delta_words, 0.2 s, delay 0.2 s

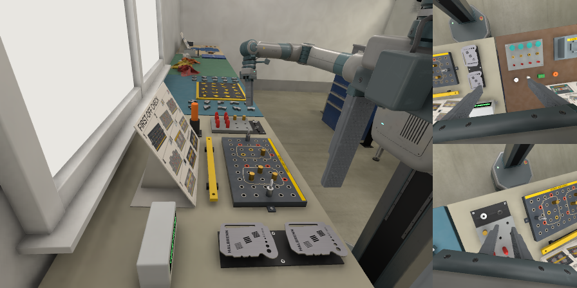R 188 371 1089, 10 96 -28, -38 -22 -90, 35. L 165 171 163, 0 100 0, 7 0 -100, 128. Base. Camera 485, 3 49 87, 100 -6 0

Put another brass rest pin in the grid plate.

R left 7 down 24 away 47 tipaway 9 ccw 15 tipleft 6 L right 0 B500500500
